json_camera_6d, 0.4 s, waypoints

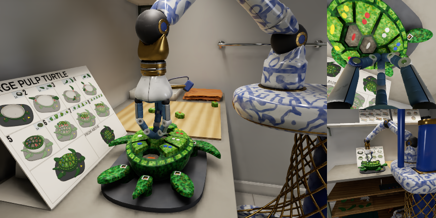R -22 61 560, 1 95 30, -23 29 -93, 0, tips 0 -10 147, 7 3 146, -5 2 146. Base. Camera 1149, -1 -96 -29
{"arm": {"position": [-0.022, 0.061, 0.560], "rotation": [0.974, 0.058, -0.220, -0.227, 0.294, -0.928], "gripper": 0.000, "thumb": [0.000, -0.010, 0.147], "index": [0.007, 0.003, 0.146], "middle": [-0.005, 0.002, 0.146]}, "base": [0.000, 0.000, 0.000]}

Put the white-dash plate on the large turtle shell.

{"arm": {"position": [-0.021, 0.055, 0.558], "rotation": [0.974, 0.057, -0.221, -0.227, 0.294, -0.928], "gripper": 0.000, "thumb": [0.000, -0.002, 0.143], "index": [-0.003, -0.002, 0.140], "middle": [0.005, -0.003, 0.140]}, "base": [0.000, 0.000, 0.000]}
